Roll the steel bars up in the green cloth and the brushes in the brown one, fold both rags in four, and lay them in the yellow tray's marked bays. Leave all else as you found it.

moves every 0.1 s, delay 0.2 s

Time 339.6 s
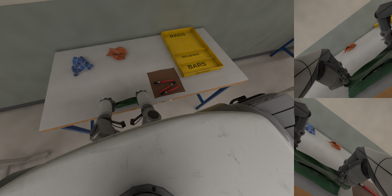C564 R488644318486590541478457588000t517543635i526553635m506553635r489547560e582639270 L446644307492590542522543412000t517458634i526448635m506450634r489453560e417636190

Rt506542476 Lt506457476
Rt506542476 L501499499t506457476
Rt506542476 Lt506457476
R501500498t506542476 L501500498t506457476
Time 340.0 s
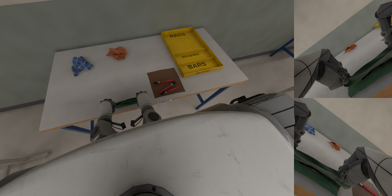C564 R488644317486590542478456587000t517543635i526553635m506552635r489547560e583639270 L446644307493590544522544413000t517458634i526448635m506450634r489453560e417636189

R501502497t506542476 L501502496t506457476
R502504494501500501500t506542476 L501504494501500500500t506457476
R502506492502500501500t506542476 L501506492502500501500t506457476
R502508491502500501500t506542476 L502508491502500501500t506457476
